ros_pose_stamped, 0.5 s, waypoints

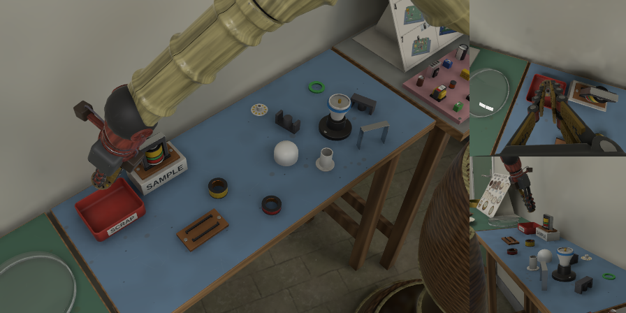R 645 551 136, 46 12 -88, 27 -96 0, 10. Camera 2 758 927, 49 -41 -77, -68 -74 -3
pose: {position: {x: 0.6451, y: 0.5510, z: 0.1357}, orientation: {x: -0.961, y: -0.130, z: -0.242, w: 0.031}}
gripper: {position: 0.0103}

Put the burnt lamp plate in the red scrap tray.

pose: {position: {x: 0.6493, y: 0.5605, z: 0.0929}, orientation: {x: -0.958, y: -0.145, z: -0.245, w: 0.039}}
gripper: {position: 0.0004}
